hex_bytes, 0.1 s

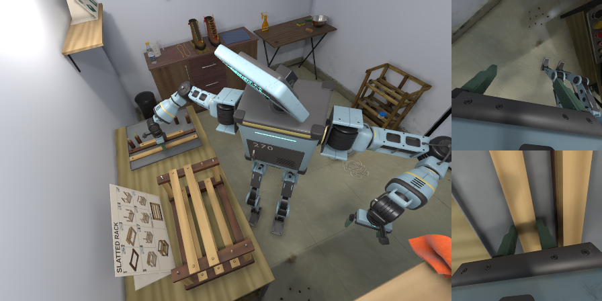R -531 1063 940, 0 100 0, -38 0 93, 38. L 494 948 302, 0 100 0, -92 0 38, 110. Base. Camera 1084, -7 77 63, 100 9 0

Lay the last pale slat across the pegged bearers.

7FC7F27A6800800800BF6800800800800800800000800800800
